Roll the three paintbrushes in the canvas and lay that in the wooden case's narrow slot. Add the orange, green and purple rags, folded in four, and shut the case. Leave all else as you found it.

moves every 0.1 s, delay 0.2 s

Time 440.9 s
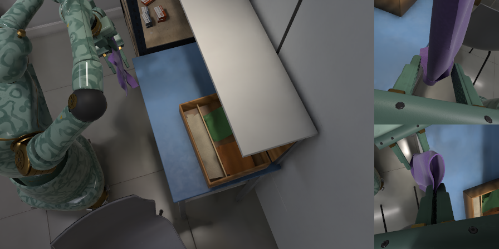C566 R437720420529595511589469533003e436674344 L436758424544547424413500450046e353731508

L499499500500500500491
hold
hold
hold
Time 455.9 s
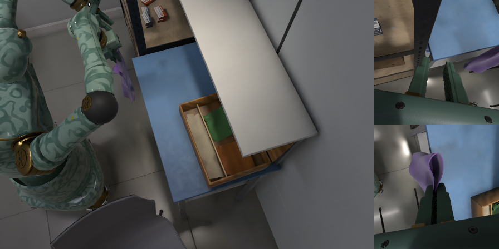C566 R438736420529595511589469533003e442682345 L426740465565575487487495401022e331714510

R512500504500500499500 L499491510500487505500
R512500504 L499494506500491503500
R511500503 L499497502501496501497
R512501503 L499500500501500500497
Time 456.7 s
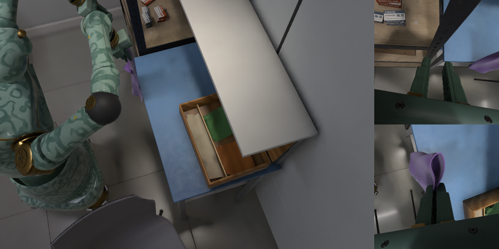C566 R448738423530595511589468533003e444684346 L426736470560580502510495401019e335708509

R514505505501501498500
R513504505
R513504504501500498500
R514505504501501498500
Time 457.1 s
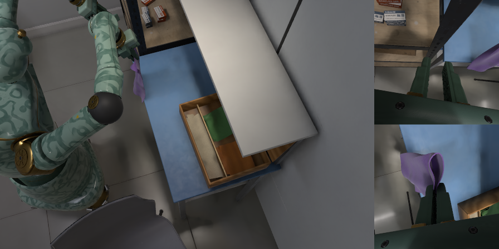C566 R453740425532594512589466531003e445686347 L426736470560580502511495401019e335708509

R514505504501501498500
R513507504500500498500
R512509503500500497500
R512511503501500497500
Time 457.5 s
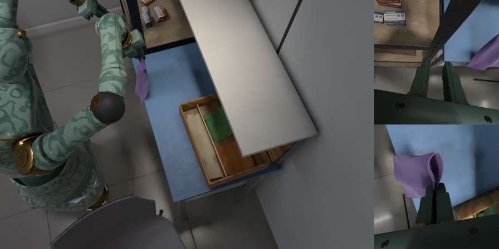C566 R459742427535593512588463530003e446688348 L426736470560580502511495401019e335708509

R512511504501500497500
R512510504501500498500
R512510504501500498500
R512511503501500497500
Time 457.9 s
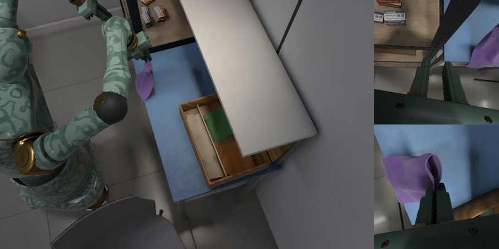C566 R465746428538592513586460530003e447691349 L426736470560580502511495401019e335708509

R512511503501500497500
R512511504501500498500
R513510504501500498500
R512510504501500497500
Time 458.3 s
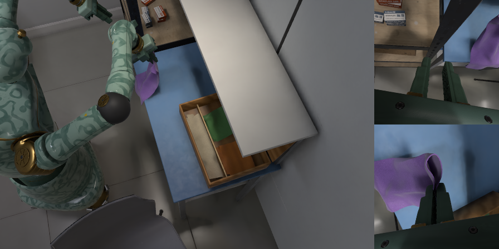C566 R470751430541590514585457530003e449694351 L426736470560580502511495401019e335708509

R511510503501500497500
R507506502
hold
hold
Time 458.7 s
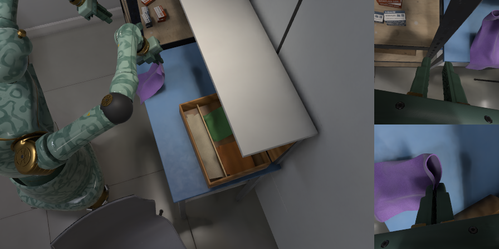C566 R475756432544589515584454529003e450698352 L426736470560580502511495401019e335708509

hold
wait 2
R503500500
R506500501501500499500
R507501502
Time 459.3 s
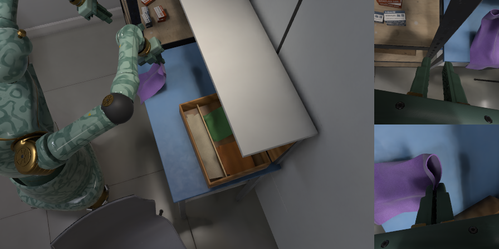C566 R476756432544588515583453529003e450698352 L426736470560580502511495401019e335708509

R507500502501499498500
R507500502
R508500501
R508500501500499499500
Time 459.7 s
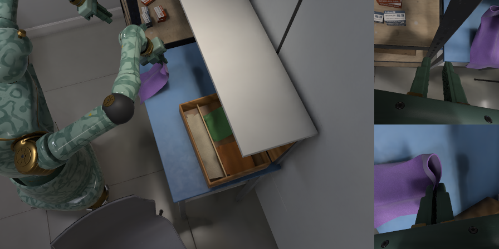C566 R479757433545588516583452529003e450699352 L426736470560580502511495401019e335708509

R507501501501499498500
R504500501
hold
hold
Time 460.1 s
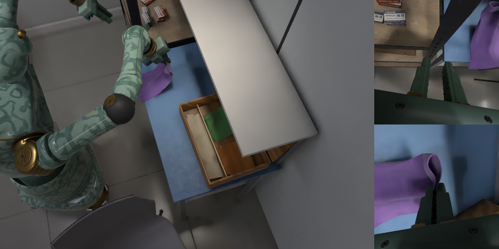C566 R482757433547587517581450530003e451700353 L426736470560580502511495401019e335708509

hold
hold
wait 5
R494501498500500498500
R489503495501500496500
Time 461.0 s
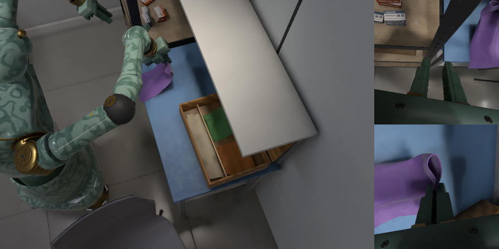C566 R483757433547586517581450530003e451701352 L426736470560580502511495401019e335708509

R486505494502500496500
R486505494502500496500
R487504495501500496500
R486504495501500495500
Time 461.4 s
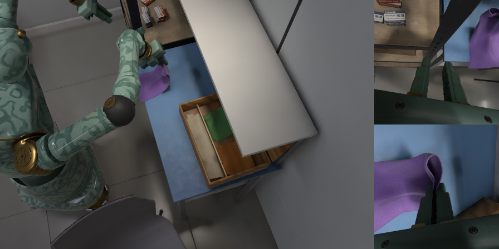C566 R479759432551584519579446529003e451700351 L426736470560580502511495401019e335708509

R484506494502500496500
R482508493502500496500
R481509492501500496500
R481509493501500496500
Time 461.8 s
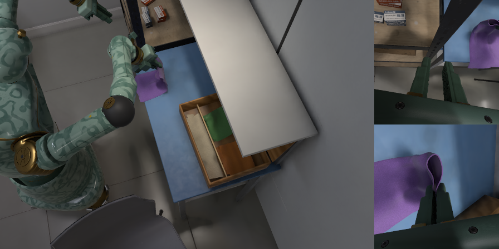C566 R472762430556580521575440527003e451698350 L426736470560580502511495401019e335708509

R480509493501500497500
R481509493501500497500
R484509494501500497500
R487509496501500497500
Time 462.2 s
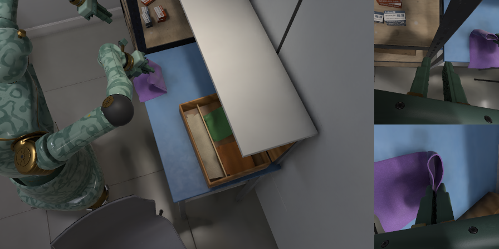C566 R465766427560577522572436526003e450697350 L426736470560580502511495401019e335708509

R489509496501500497500
R490509496501500498500
R489510496501500498500
R490509496501500498500
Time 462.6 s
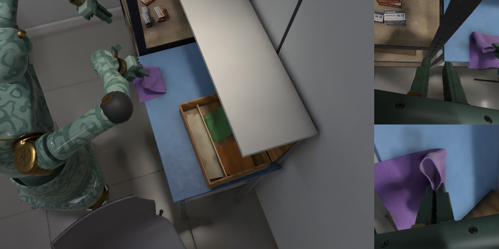C566 R459770425563574523569432526003e449698352 L426736470560580502511495401019e335708509

R493506497
hold
hold
hold
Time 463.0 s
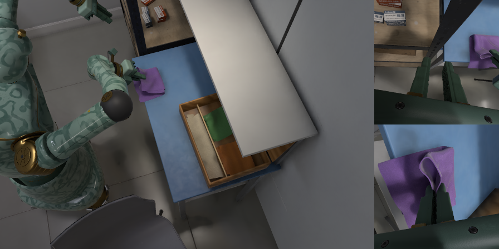C566 R456773424565572524568431525003e449699354 L426736470560580502511495401019e335708509

R496500499500500499500
R492500498501500498500
R491500498
R491500498501501498500
R491500498
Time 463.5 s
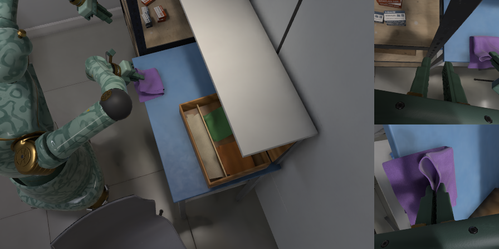C566 R454773423566571525567430524003e449698355 L426736470560580502511495401019e335708509

R491500498500500498500
hold
R498500499
hold
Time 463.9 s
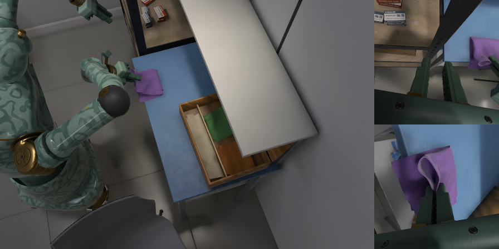C566 R451774423567570525565428524003e447698357 L426736470560580502511495401019e335708509

hold
hold
hold
R499503500
R499506500
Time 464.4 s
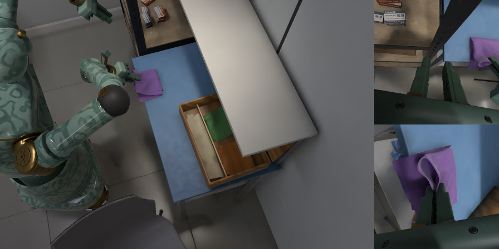C566 R451774423568570525565428524003e447698358 L426736470560580502511495401019e335708509

R499507501500500501500
R499507501
R498507501
R498507501
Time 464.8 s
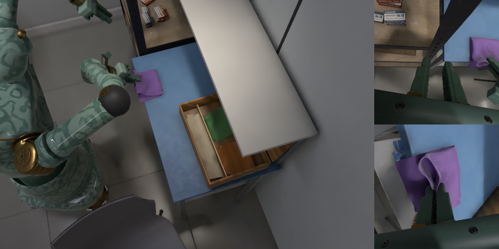C566 R451776423567570524566429524003e447699359 L426736470560580502511495401019e335708509

R499504500500500500500
hold
hold
hold
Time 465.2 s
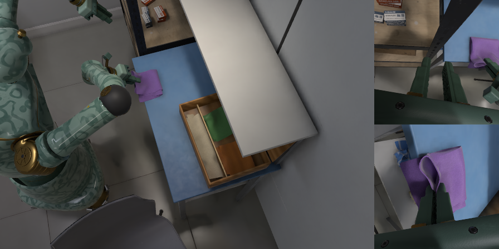C566 R450779423567570524566429524003e447701360 L426736470560580502511495401019e335708509

R500499500500500500510
R500499500500500500506
hold
hold
R499499500500500500506
